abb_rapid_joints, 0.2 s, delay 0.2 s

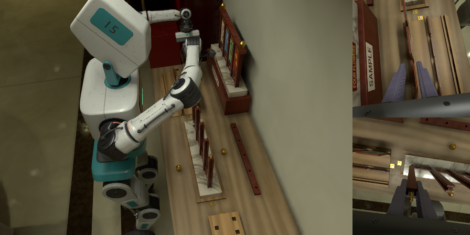R joints 119 -12 -101 74 -58 83 78, 377 135 1056, 0 1 -100, 6 -100 -1, 20. L joints 98 86 -101 83 -63 88 -91, 396 477 958, 3 -43 -90, -100 -6 -1, 25. Torso joints 376. Base. Camera 261 -856 2029, 1 65 -76, 99 -9 -6
T_ROB_R: MoveAbsJ [118.6,-11.6,-100.6,74.4,-58.4,82.8,77.9], vmax, fine, tool0;
T_ROB_R: g_MoveTo 19.7;
T_ROB_L: MoveAbsJ [98.4,86.3,-100.7,82.6,-63.3,87.7,-91.3], vmax, fine, tool0;
T_ROB_L: g_MoveTo 24.8;
Set_torso [375.6];
Set_base [0.0,0.0,0.0];

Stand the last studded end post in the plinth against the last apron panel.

T_ROB_R: MoveAbsJ [118.4,-11.1,-100.8,75.3,-58.5,82.4,78.1], vmax, fine, tool0;
T_ROB_R: g_MoveTo 0.0;
T_ROB_L: MoveAbsJ [97.0,86.4,-101.4,82.8,-63.1,85.8,-92.1], vmax, fine, tool0;
Set_base [-0.1,0.0,0.0];
